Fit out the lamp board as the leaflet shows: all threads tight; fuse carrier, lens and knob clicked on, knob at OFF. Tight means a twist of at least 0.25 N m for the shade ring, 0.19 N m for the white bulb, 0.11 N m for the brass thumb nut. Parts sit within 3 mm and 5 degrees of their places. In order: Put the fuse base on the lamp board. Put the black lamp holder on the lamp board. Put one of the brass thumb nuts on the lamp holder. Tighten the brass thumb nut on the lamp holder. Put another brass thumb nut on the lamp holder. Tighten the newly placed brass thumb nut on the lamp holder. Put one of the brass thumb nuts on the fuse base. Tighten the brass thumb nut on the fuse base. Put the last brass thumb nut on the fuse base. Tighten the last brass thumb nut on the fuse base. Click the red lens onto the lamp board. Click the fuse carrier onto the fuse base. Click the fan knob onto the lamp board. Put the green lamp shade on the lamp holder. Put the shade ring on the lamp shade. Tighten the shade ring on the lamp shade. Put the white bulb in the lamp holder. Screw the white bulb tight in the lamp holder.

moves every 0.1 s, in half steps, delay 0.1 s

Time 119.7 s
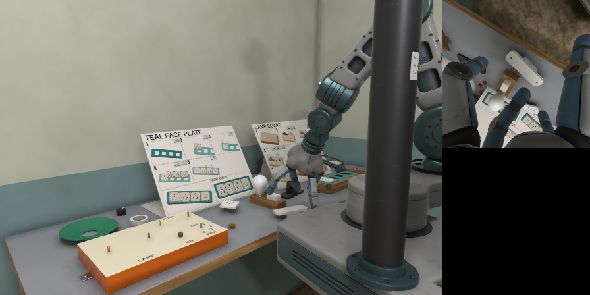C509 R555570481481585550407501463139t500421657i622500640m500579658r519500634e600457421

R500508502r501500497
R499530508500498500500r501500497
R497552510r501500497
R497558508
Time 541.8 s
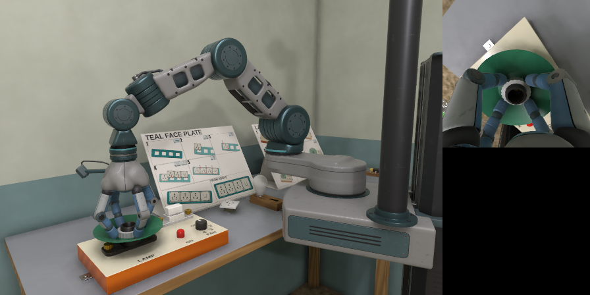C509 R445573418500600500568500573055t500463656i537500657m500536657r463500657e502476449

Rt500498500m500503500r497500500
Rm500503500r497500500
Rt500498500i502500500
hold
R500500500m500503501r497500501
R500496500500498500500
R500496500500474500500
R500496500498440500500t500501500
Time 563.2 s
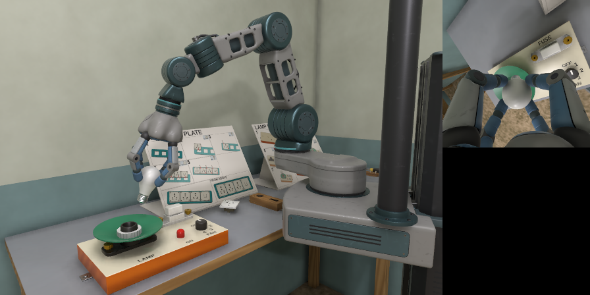C509 R454546431473596497582521447050t500466657i535500657m500535657r467500656e531458466

R458496440509462467500
R467496453506472479500e424540450
R483496476503484490500
R495498492
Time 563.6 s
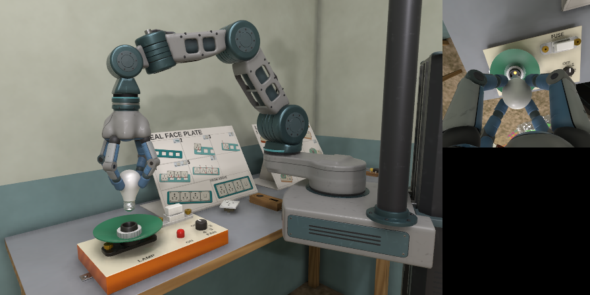C509 R446545419498600500596502474050t500466657i535500657m500535657r467500656e510466453

hold
R500500500
R500502500500496500500
R498510500500478500500
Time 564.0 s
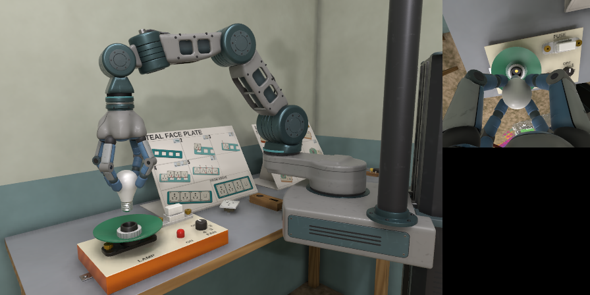C509 R445545418500600500597500476050t500466657i535500657m500535657r467500656e508468452

R498520500500460500500
R500530500500454500500m501488496
R500534500500458500500
R500532500500474502500
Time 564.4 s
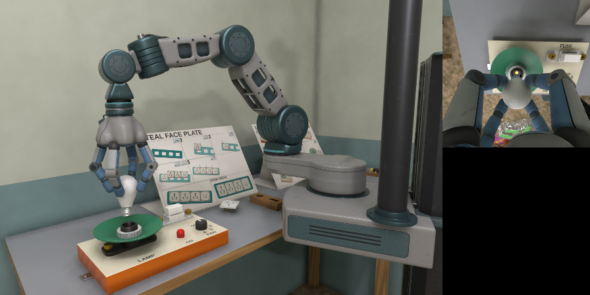C509 R445548418500600500600500496050t500466657i535500657m500535657r467500656e507469451

R502530500
R502524500
R500518500
R498512500
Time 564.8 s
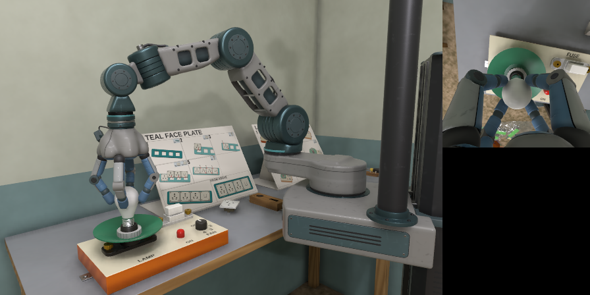C509 R445555418499600501599500512050t500466657i535500657m500535657r467500656e506470451

hold
R498500500498500500500
hold
hold
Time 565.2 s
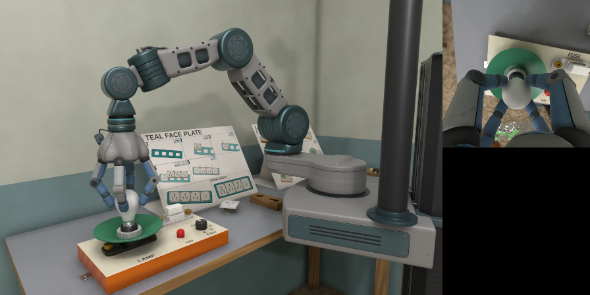C509 R445557418500600501599500512050t500466657i535500657m500535657r467500656e506470451

R498502500500534500500
R498502500500570500500
R498502500498596500500
R498502500498610502500
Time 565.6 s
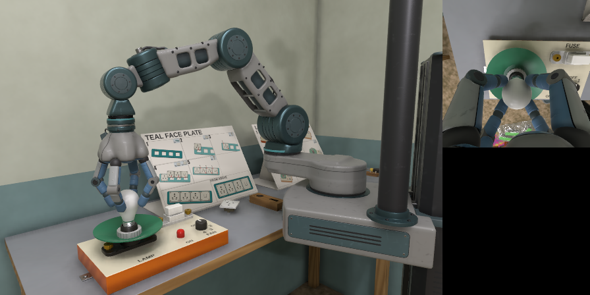C509 R445557418500600501599500487050t500466657i535500657m500535657r467500657e506470450

R498502500498618502500
R498502500500620500500e500502502
R498502500498620500500
R498502502498618500500
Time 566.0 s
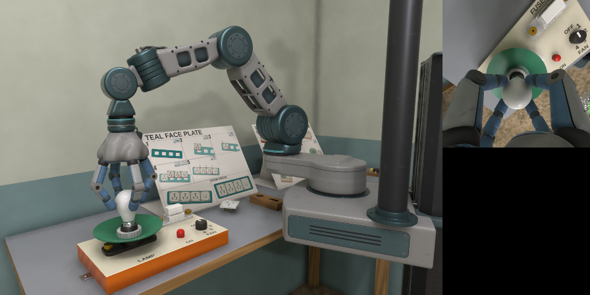C509 R445557418500600500565501424050t500466657i535500657m500535657r467500657e506470450

R498502500500618500500m501487496
R498502500500620500500
R498502502500620502500
R500502502500618502500
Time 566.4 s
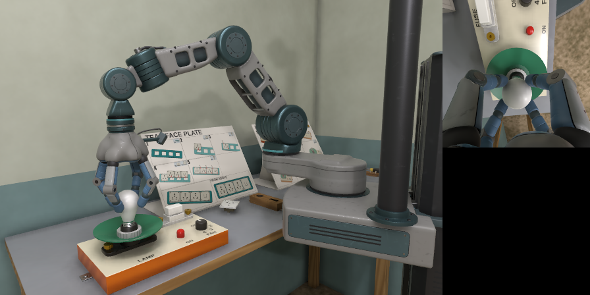C509 R445557418500600500483501401050t500466657i535500657m500534657r467500657e505469450

R500502500500618500500e502500502
R500502500498620500500
R500502500500620500500
R500502500500618500500
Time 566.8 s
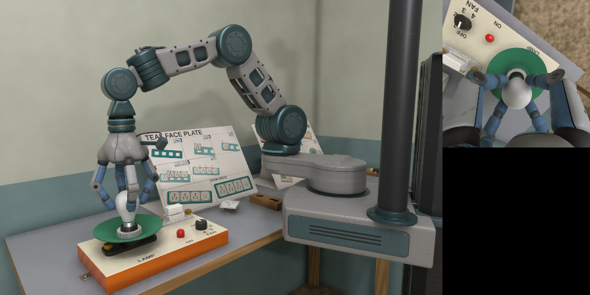C509 R445557418500600500408500460050t500466657i535500656m500534657r467500657e505468450

R500502500500618500500
R500502500500618500500i491500498m501488496
R500502498500618500500
R500502498500620500500e500500498
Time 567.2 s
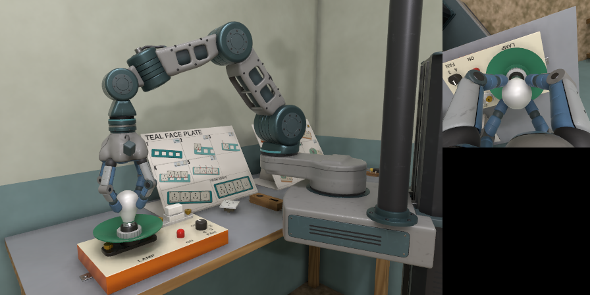C509 R446557418500600499411500545049t500466657i535500656m500534657r467500657e506467450

R498502498500620500500
R498502498500618500500
R498502498500618500500
R498502498500618500500m501487496
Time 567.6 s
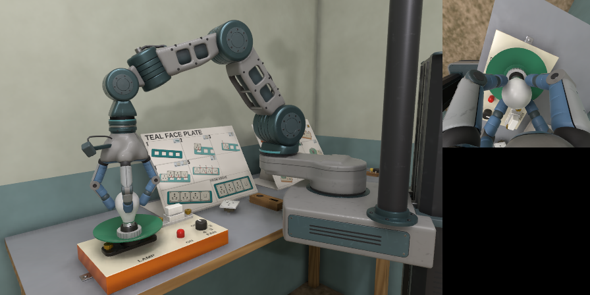C509 R446557418499600500478500598050t500466657i535500657m500534657r467500657e506466449

R498502498500618500500
R498502498500610500500
R498502500498570500500
R498500500498526500500
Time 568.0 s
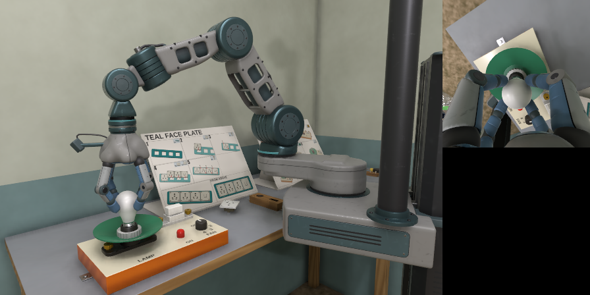C509 R446558418499600500552500586050t500466657i535500657m500535657r467500657e506465447

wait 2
Rt500505499i493500499m501490497r508500498
Rt500502499i498500499m500497499r503500499
Rt500499500i501500500m500501500r499500500
R498502500t500497500i503500500m500503500r497500500
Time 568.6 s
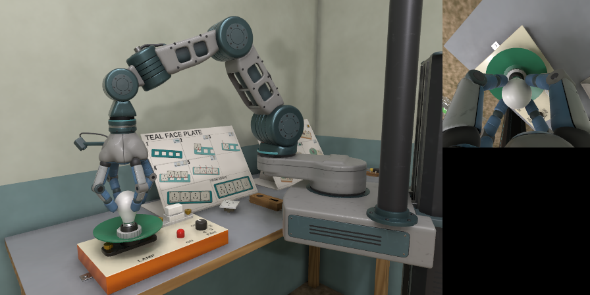C509 R445558418499600500568501573051t500466657i536500657m500535657r466500657e506465447

Rt500495500i504500500m500504500r496500500
Rt500496500i504500500
Ri502500500r497500500
Rt500498500m500502500r497500500
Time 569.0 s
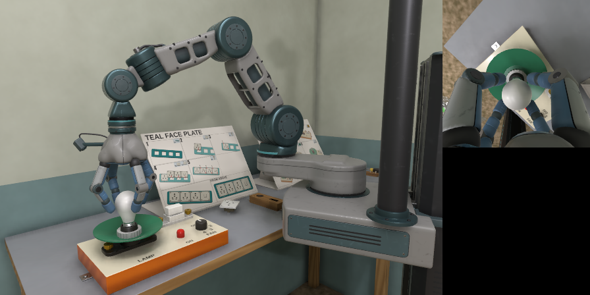C509 R445558418499600500568501573060t500461657i540500657m500539657r462500657e505465447

R500500500500494498500i501500500
R500498500502466498500
R500496502502434500500r499500500e501510508
R502496502500406500500
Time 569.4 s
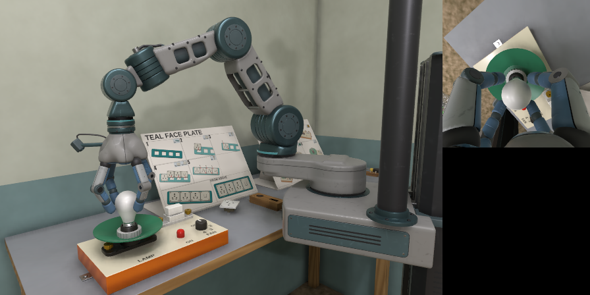C509 R445558418500600500555500584063t500459657i541500657m500541657r460500657e505465447

R502500504500390500500
R498500498500384500500
R498500498500382500500
R500500502500382500500
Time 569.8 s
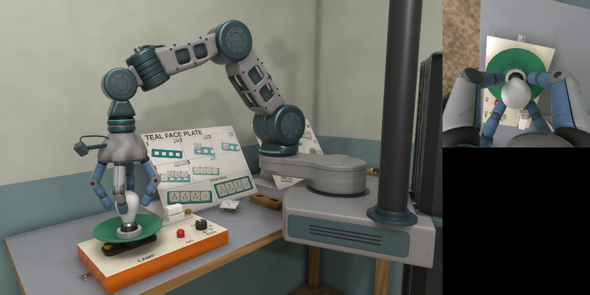C509 R445557418500600500477500597063t500459657i541500657m500541657r459500657e505466449

R502500502500382500500
R502500498500382500500
R500500500500384500500
R498500502502384500500
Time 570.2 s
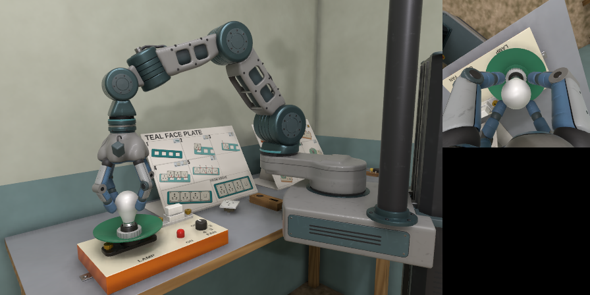C509 R445557418499600500411500545063t500459657i541500657m500541657r459500657e506467449

R500500500502382500500
R500500498500382500500
R500500500500382500500e498510504
R500500502502382500500
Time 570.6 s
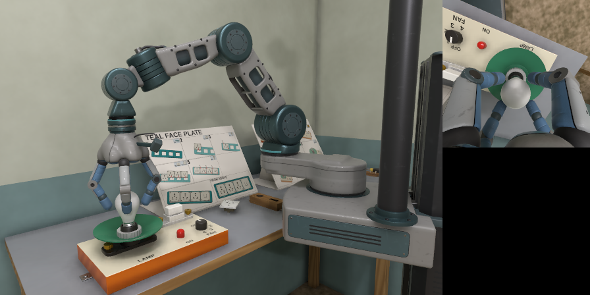C509 R445557418499600500405499470063t500459657i541500657m500541657r459500657e506467450

R502500500502384500500
R500500498500384500500
R500500500500382500500
R500498502500382500500
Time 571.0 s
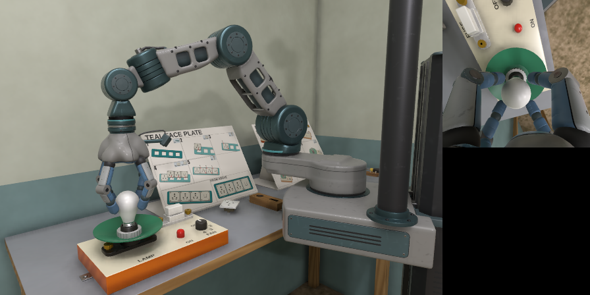C509 R445557418500600500472500404063t500459657i541500657m500541657r459500657e506469450

R500498500500382500500
R500500498502384500500
R500502500502384500500e502510502
R500500500500382500500
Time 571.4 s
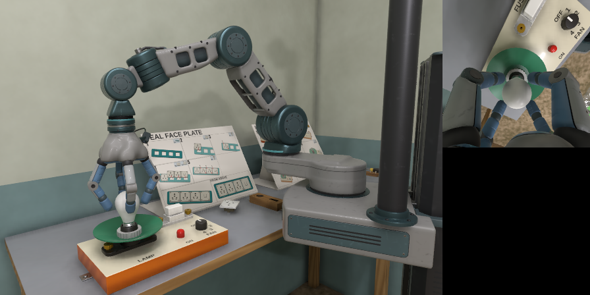C509 R445557418500600500555500417063t500459657i541500657m500541657r459500657e505469450

R500500502500382500500
R500500500500382500500
R500500498500390500500
R500500500500432502500
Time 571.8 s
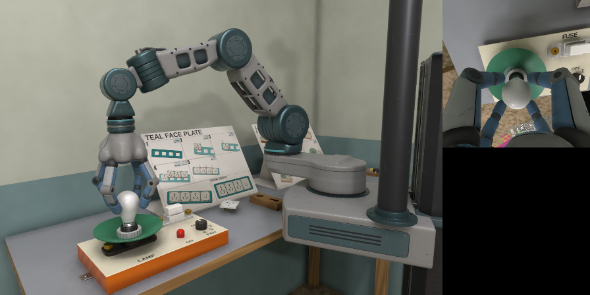C509 R445557418500600500599500489063t500459657i541500657m500541657r459500657e505471451

R500500502500476502500
hold
hold
Rt500504500i496500500m500496500r504500500
hold
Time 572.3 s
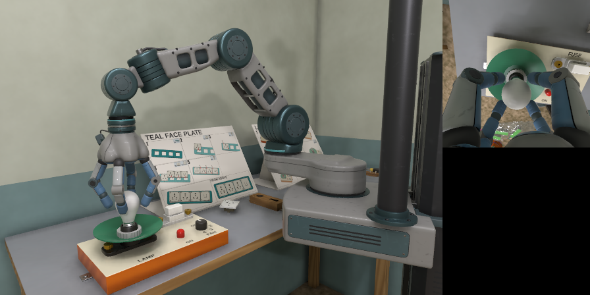C509 R445557418500600500600500509063t500459657i541500657m500541657r459500657e506470451

Rm500496500
Rt500504500i496500500m500496500r504500500
Ri496500500m500496500r504500500
Rt500501500i498500499m500497499r502500499
R500500500t500503499i494500498m500492498r507500498
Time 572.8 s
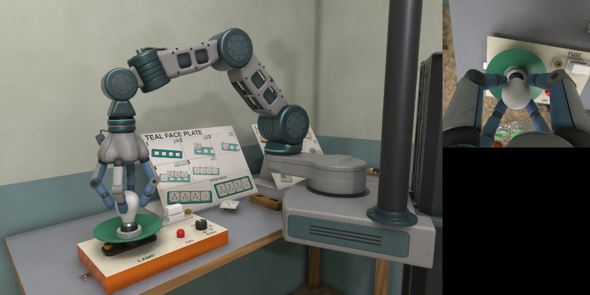C509 R445557418500600500600500509053t500465657i535500657m500536657r464500657e506470451

Rt500506497i490500496m500488495r511500496
R500500500500506500500t500506498i490500497m500488496
R500500500500532500500m500489496
R500498500500566500500
R500498500500594500500
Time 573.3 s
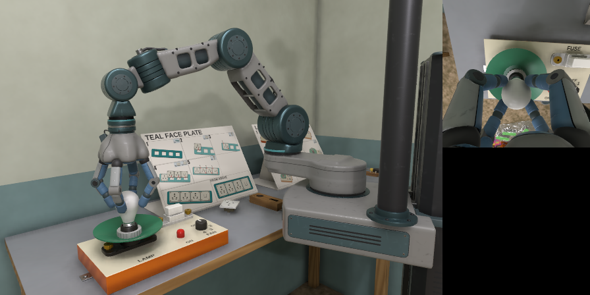C509 R445557418500600500600500492050t500466656i534500656m500535657r465500657e506470451

R500500500500610500500
R500500500500616500500e500504502
R500500500498618500500
R502500500498618500500
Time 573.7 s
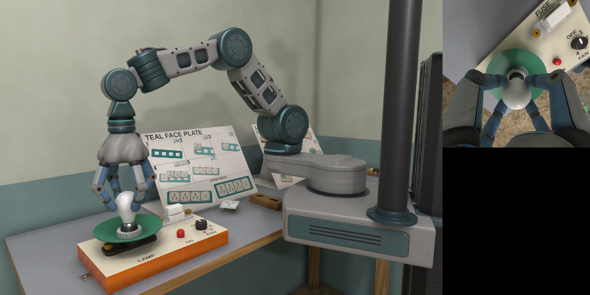C509 R445558418500600501563501423050t500466656i534500656m500535657r465500657e506470451

R502500500500620500500
R500500500500620500500
R500500500500618500500
R500500500500618500500
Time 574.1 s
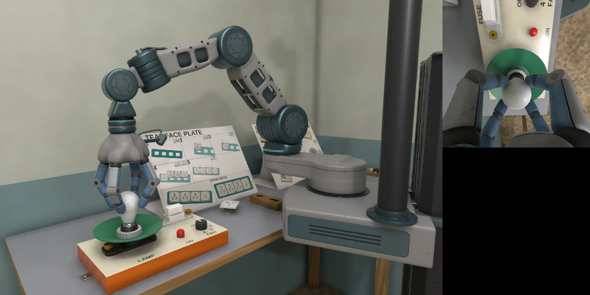C509 R445558418500600500480500402050t500466656i534500656m500535657r465500657e506469450

R500500500498618500500
R500500500498618500500
R500500500500618500500
R500500498500618500500e500502500
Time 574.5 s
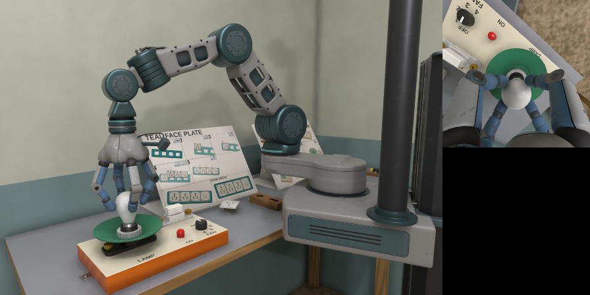C509 R446558418500600500412500453050t500466656i534500656m500535657r465500657e506468450

R500500500500618500500
R500500500498618500500
R500500498500620500500
R500500500500620500500
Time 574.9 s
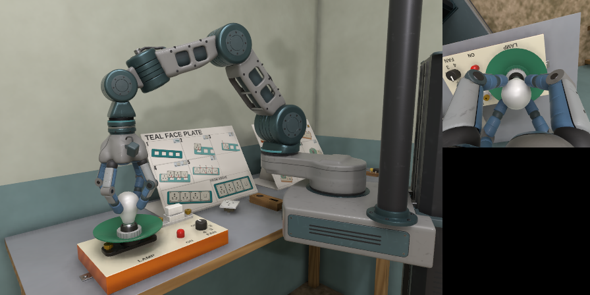C509 R445558418500600500407500538050t500466656i534500656m500535657r465500657e505468450

R500500500500618500500
R500500500500618500500
R500500500500618500500
R500500500500618500500
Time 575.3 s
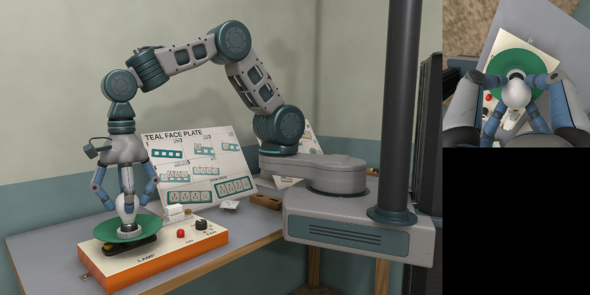C509 R445558418500600500470500595050t500466656i534500656m500535657r465500657e505466449

R500500500500618500500e502498500
R500500500500618500500
R500500500500610500500
R500500500500568500500
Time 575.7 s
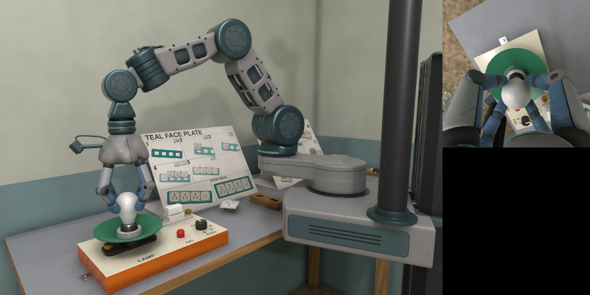C509 R445558418500600499554500584050t500466656i534500656m500535657r465500657e505466448

R500498500500524500500
R500498500500504500500
hold
Rt500503499i494500498m500492498r507500498
Rt500501499i498500499m500497499r502500499
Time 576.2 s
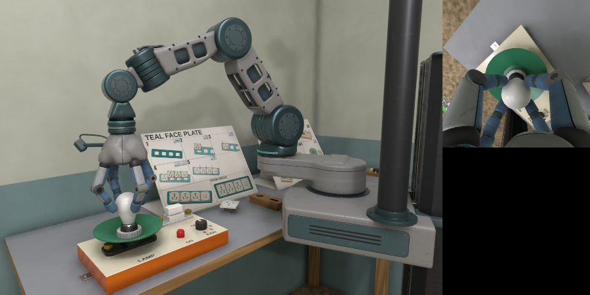C509 R445558418500600500570500571050t500466656i534500656m500535657r465500657e505465448

Rt500499500i501500500m500501500r499500500
Rt500497500i503500500m500503500r497500500
Rt500496500i504500500m500504500r496500500
R500500500i503500500r497500500
Rt500498500
Rt500498500i502500500r498500500
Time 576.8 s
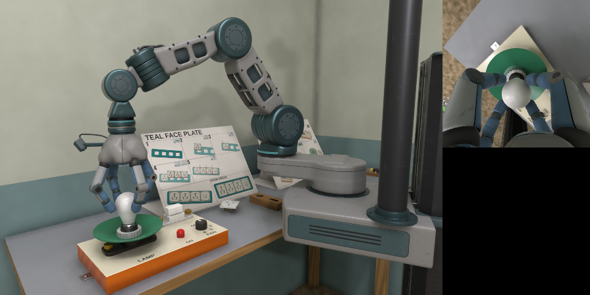C509 R445558418500600500570500572058t500462656i538500657m500539657r462500657e505465448

R500500500500494500500t500498501i502500501m500501500
R500500500502466500500r499500501
R502500502502434500500t500499501
R502500502500406500500i501500500m500501500
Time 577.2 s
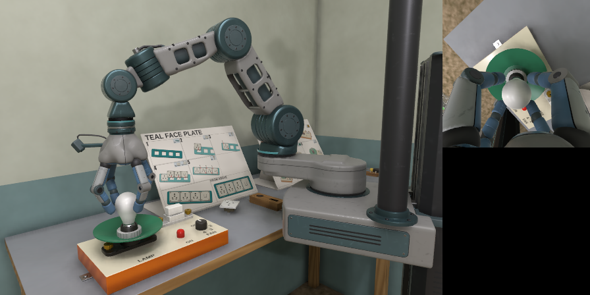C509 R445558418500600500556500583062t500459657i541500657m500540657r459500657e505465448

R500500502500390500500
R500500500500384500500
R500500498500382500500r499500500e501510508
R500498500500382500500
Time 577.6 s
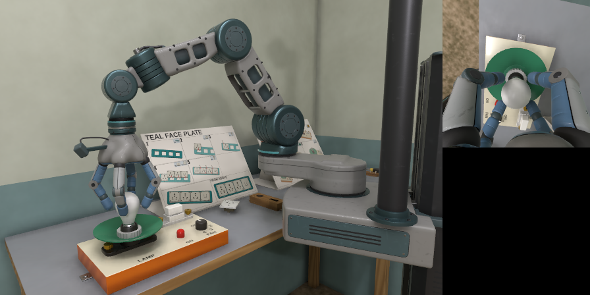C509 R445558418500600500479500598063t500459658i541500657m500541657r459500658e505466448

R500500502500382500500
R500500498500382500500
R500500500500382500500
R500498502500382500500
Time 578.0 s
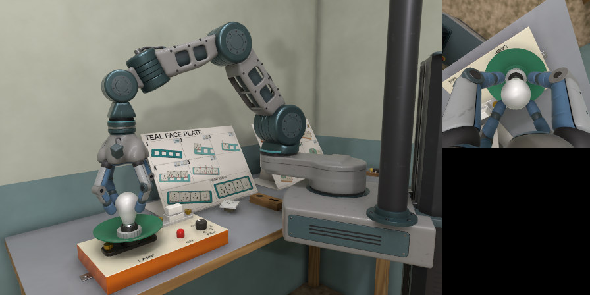C509 R445558418500600500411500546063t500459658i541500657m500541657r458500658e505467449

R500500500500382500500
R500500498500382500500
R500500500502382500500
R500500502502382500500e502510504
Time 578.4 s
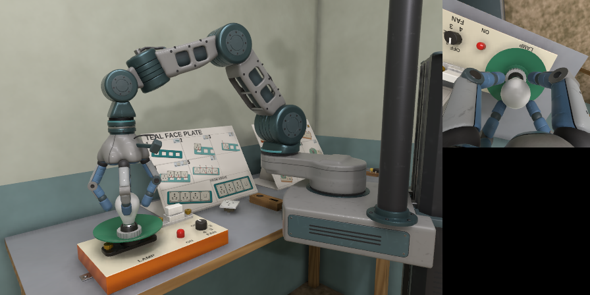C509 R445558418500600500408500461063t500459658i541500657m500541657r458500658e505468450

R500500500500382500500
R500500500500382500500
R500500500500382500500
R502500500500382500500
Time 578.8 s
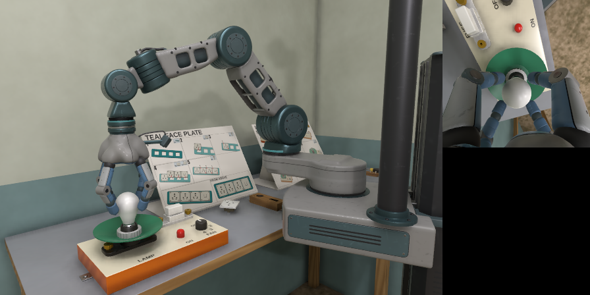C509 R445558418500600500471500404063t500459658i541500657m500541657r458500658e505469450

R500500500500382500500
R500500500500382500500
R500500500500382500500
R500498500500382502500
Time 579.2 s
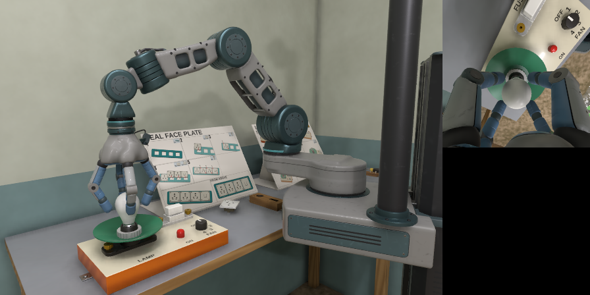C509 R445558418501600500555499417063t500459658i541500657m500541657r458500658e505470451

R500500500500382502500
R500500500500382500500e502508504
R500500500500392500500
R502500502500432500500
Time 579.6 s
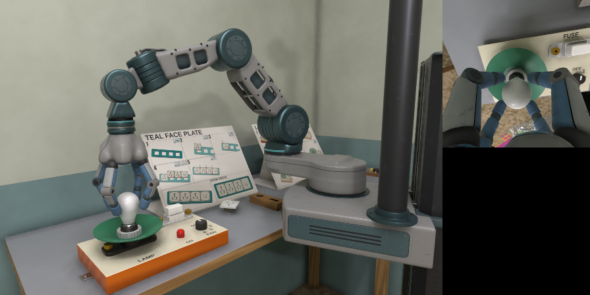C509 R445558418500600500599500489063t500459658i541500657m500541657r458500658e505471451

R500500500500474502500
hold
hold
Rt500505500i495500500m500496500r506500500
hold
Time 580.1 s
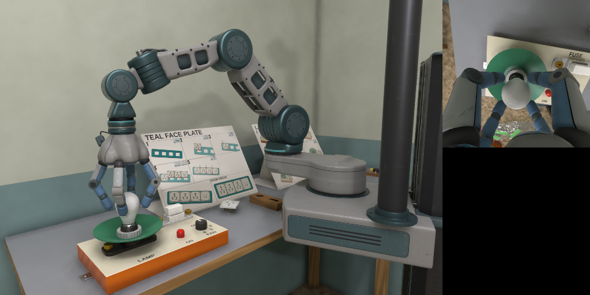C509 R445558418500600500600500510063t500459658i541500657m500541657r458500658e506471451

Rt500505500m500496500r506500500
Rt500504500i496500500m500496500r504500500
Rt500501500i499500500m500499500r502500499
Rt500503499i495500499m500495499r507500498
Rt500506498i490500497m500490497r511500496
Rt500508497i488500496m500488496r513500495
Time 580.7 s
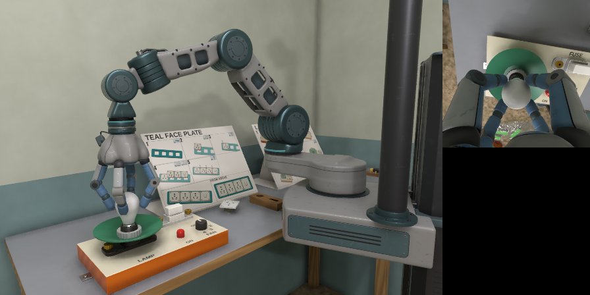C509 R445558418500600500600500509052t500465657i535500657m500536657r465500658e506471451

R502500500500506500500
R502498500500534500500r512500496
R500498500500566500500t500506498
R500500500500592500500
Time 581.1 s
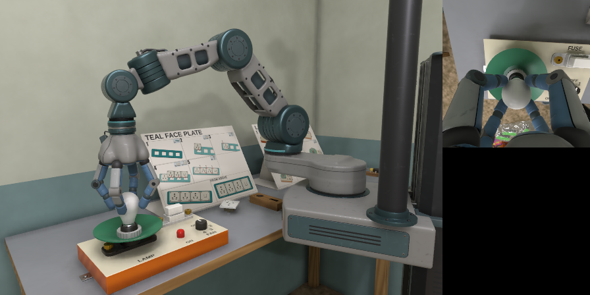C509 R445558418500600500600500499050t500466657i535500657m500535657r466500657e506471451

R500500502500610500500
R502498502500618500500
R502498500500618500500
R502500500500618500500e498504500
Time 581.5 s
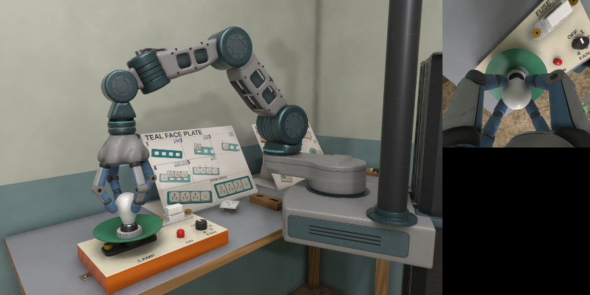C509 R445558418500600500571501430051t500466657i535500657m500535657r465500657e506470450

R502500500500618500500
R502498500498618500500
R500500500498620500500
R500500500500620500500
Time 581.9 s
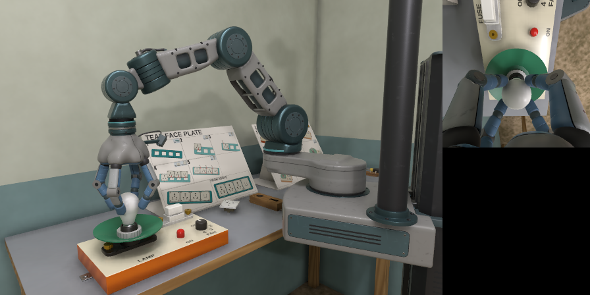C509 R445558418500600500492500400051t500466657i534500657m500535657r465500657e506470451

R502498500500618500500
R500500500500618500500
R500500500500618500500
R500498500500618500500
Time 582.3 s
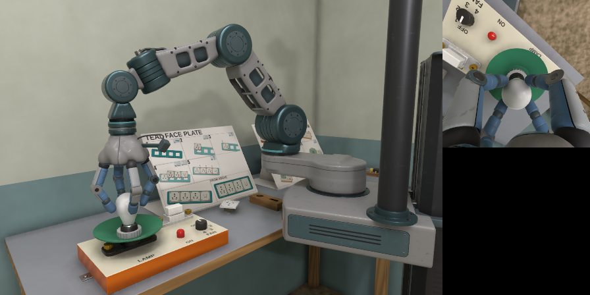C509 R446559418500600500418500443050t500466657i535500657m500535657r466500657e505468450

R500498500500618500500e502500502
R500500500498618500500
R500500500498618500500
R500500500500620500500
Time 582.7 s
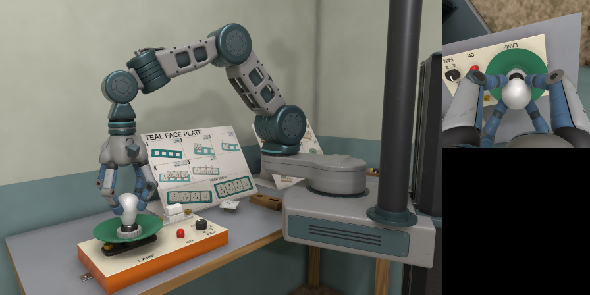C509 R446559418500600500407500537050t500466657i535500657m500535657r466500657e505468450

R500498500500620500500
R500498500500618500500
R500500500500618500500
R500500500500618500500
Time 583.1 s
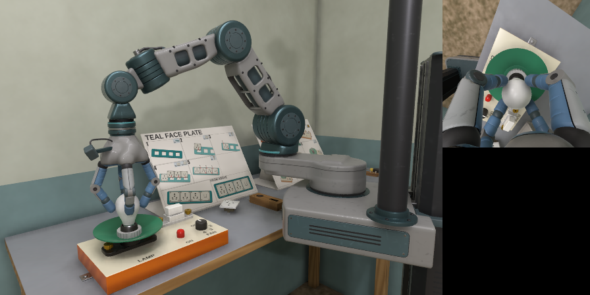C509 R445559418500600500470500595050t500466657i535500657m500535657r465500657e505467449

R500498500500618500500e500500500
R500498500500618500500
R500500500500610500500
R500500500500568500500
